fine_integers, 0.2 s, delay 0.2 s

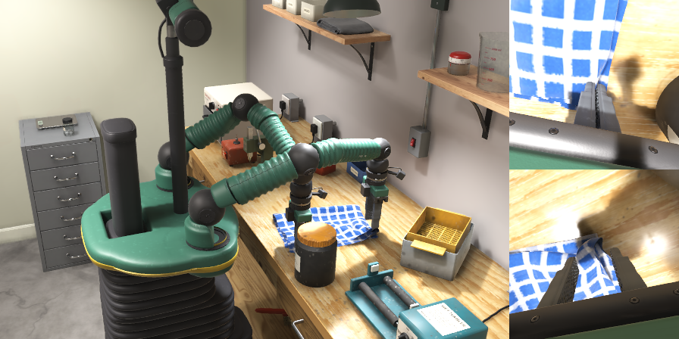R 640 -189 967, 0 0 -100, -16 -99 0, 46. L 378 -172 919, 0 0 -100, -16 -99 0, 2. Base. Camera -355 -1656 1964, 33 84 -42, 93 -36 0
63997,-18928,96718,-31293,2573,19,4617,37784,-17226,91940,-31296,2535,56,185,0,0,0

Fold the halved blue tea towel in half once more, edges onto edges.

63991,-18938,96720,-31292,2567,-11,4617,37325,-17016,92007,-31305,2535,37,20,7,0,0
